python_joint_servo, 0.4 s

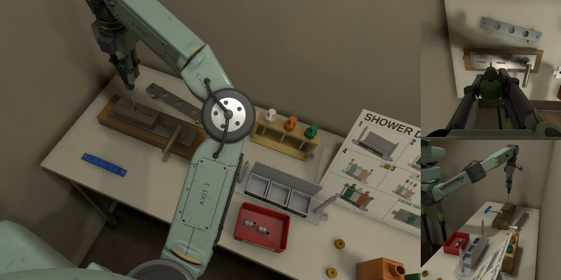R joints -6 119 -83 72 -64 104 71, 603 408 254, 0 0 -100, 21 -98 0, 31. Torso joints 618. Base. Camera 253 -38 797, 47 23 -85, 54 -84 7
arm.servo_j([-0.109, 2.076, -1.450, 1.260, -1.112, 1.821, 1.246])
arm.gripper.move(0.031)
torso.move(0.618)
base.move(0.000, 0.000, 0.000)

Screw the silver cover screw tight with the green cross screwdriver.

arm.servo_j([-0.107, 2.085, -1.465, 1.264, -1.102, 1.809, 2.122])
arm.gripper.move(0.021)
